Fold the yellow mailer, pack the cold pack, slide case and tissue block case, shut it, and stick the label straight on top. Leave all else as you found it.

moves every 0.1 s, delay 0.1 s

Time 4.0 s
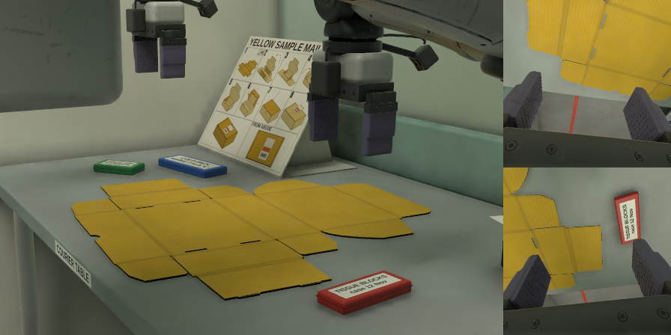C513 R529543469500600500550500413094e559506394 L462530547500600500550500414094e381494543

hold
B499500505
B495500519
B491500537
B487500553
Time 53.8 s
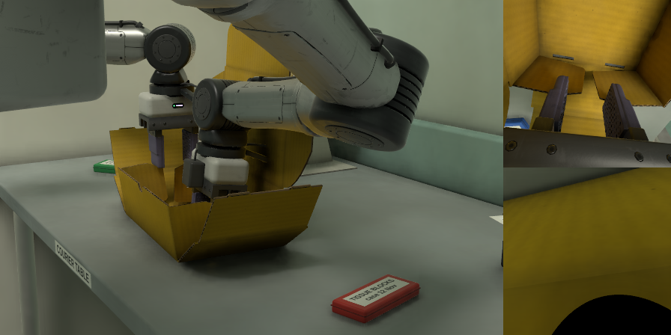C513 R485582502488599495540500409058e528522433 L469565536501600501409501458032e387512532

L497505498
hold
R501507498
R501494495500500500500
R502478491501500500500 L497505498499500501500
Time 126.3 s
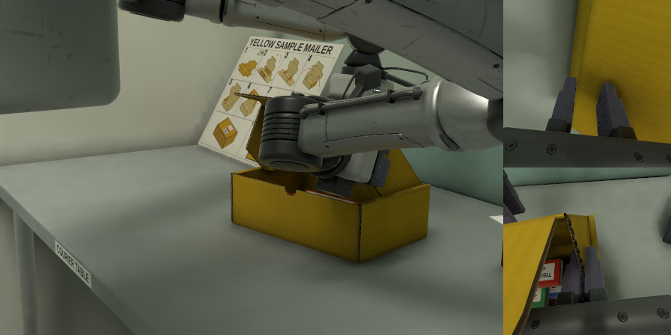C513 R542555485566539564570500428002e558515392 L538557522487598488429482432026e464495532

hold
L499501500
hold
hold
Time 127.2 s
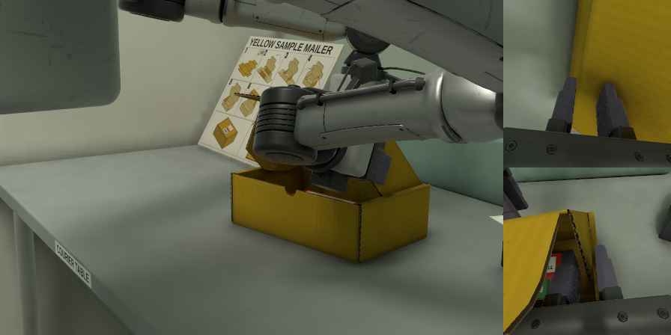C513 R538551479563545563571497430020e561511390 L538557522487598488429482432026e464495532

R511489478487493501500
R521490479484491500500e518468475
R520488482484490499500e516463479
R513485486485488499500
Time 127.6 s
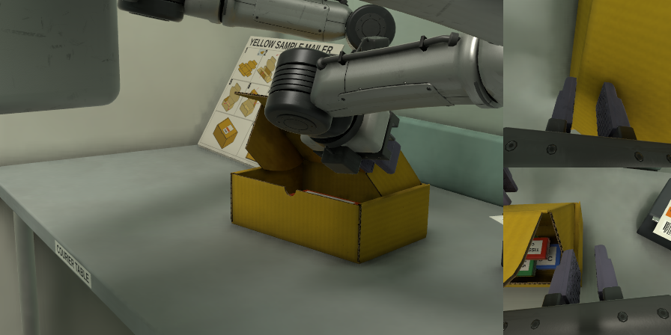C513 R543547471557557560578485439020e567499381 L538557522487598488429482432026e463495532

R504484490485487498500
R498482493486486498500
R495481495487485498500
R494481495488485498500
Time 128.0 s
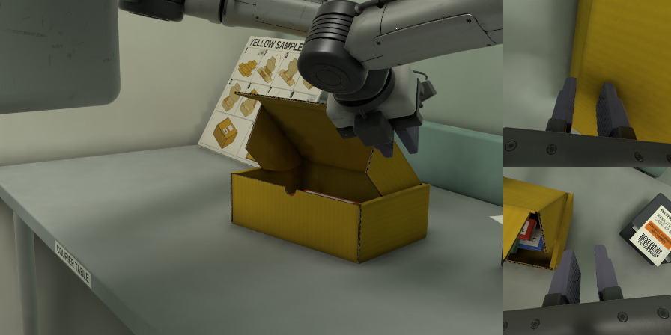C513 R544539467546569557589471464020e570485377 L538557522487598488429482432026e464495532

R494482496487485498500
R494483497487485497500e499466502
R493484499487486497500
R491486501487486498500
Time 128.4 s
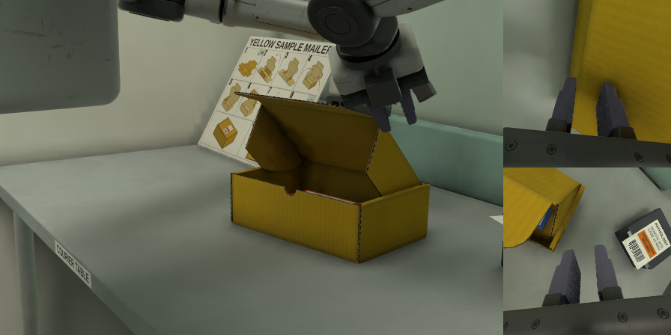C513 R541531466536577552592463490020e570471378 L538557522487598488429482432026e463495532

R489488503487485498500
R489490505488485498500
R488493507488485498500
R487495509487485497500
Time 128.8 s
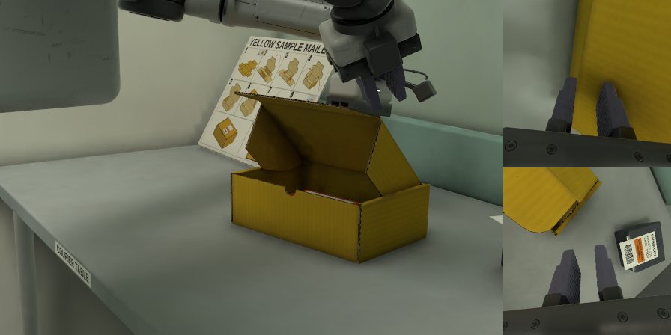C513 R537527467529584545591461515020e567462383 L538557522487598488429482432026e464495532

R486496511487485497500
R485497512487486498500
R484498513487486498500
R484499513487485498500
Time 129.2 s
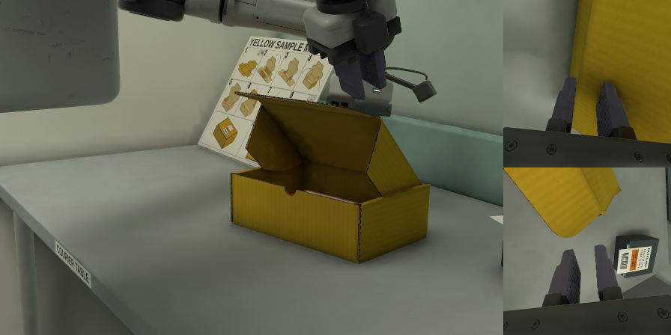C513 R531525472523591534584463541020e563457393 L538557522487598488429482432026e464495532

R484499513488485497500
R483500514489486497500e483494528
R477503522492490498500e479498534
R470506530495495500500e476504539
